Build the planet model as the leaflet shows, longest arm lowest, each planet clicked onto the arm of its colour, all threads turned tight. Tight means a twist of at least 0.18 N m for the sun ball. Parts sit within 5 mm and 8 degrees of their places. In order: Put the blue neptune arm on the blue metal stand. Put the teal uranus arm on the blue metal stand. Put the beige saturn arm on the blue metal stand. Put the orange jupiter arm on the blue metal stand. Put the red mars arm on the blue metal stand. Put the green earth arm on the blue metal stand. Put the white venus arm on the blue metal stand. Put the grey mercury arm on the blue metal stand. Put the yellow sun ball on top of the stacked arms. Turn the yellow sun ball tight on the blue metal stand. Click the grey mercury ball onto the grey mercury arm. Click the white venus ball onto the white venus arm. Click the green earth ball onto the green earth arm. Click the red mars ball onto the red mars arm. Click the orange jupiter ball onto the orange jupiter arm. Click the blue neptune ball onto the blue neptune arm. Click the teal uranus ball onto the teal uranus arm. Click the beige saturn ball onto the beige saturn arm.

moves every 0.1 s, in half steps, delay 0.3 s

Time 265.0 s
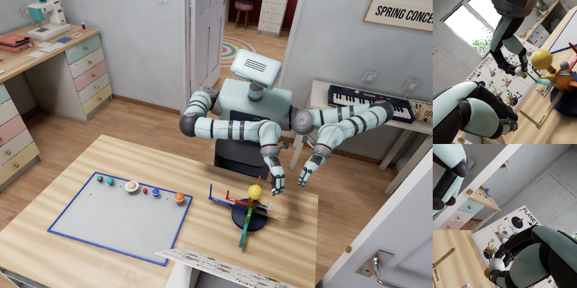C543 R562681387502594466512466407014t513525604i521552605m505551605e487659446 L589683398480594472553534577000t513465604i520458605m505459605e675645464

hold
hold
hold
hold
R495496503
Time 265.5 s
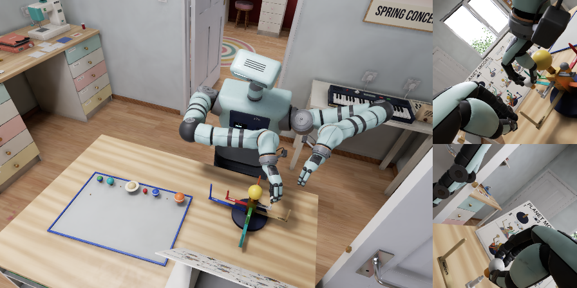C543 R562688386502594465511465407014t513525604i521552605m505551605e486663445 L589682399480594472553535577000t513465604i520458605m505459605e675645464

hold
hold
hold
R500502504503502501500
R503506505505502502500
R502506503
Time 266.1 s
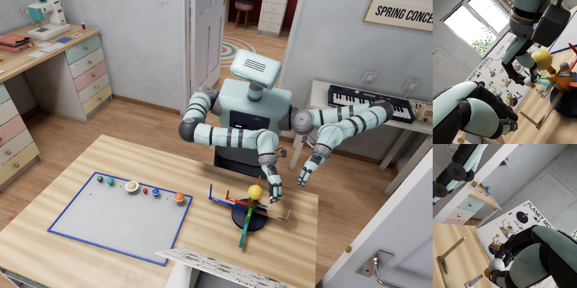C543 R561688386502594465511465407014t513525604i521552605m505551605e486663445 L589682399480594472553534577000t513465604i520458605m505459605e675645464

R499504503
hold
R498500501
R497500499
R497500499t501512496m500496499
